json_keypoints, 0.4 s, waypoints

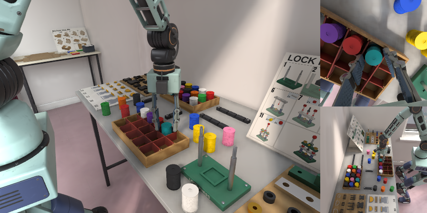R 433 58 843, -1 0 -100, 78 -62 -1, 47. Base. Camera 168 -449 1184, 39 81 -43, 89 -46 -5
{"arm": {"points": [433.8, 58.2, 963.1, 406.6, 79.4, 843.4, 459.2, 37.4, 842.9]}, "base": [0.0, 0.0, 0.000]}

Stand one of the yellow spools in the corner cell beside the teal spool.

{"arm": {"points": [457.8, 42.2, 1007.4, 428.3, 66.3, 887.4, 487.8, 18.7, 887.4]}, "base": [-0.1, 0.1, 0.000]}
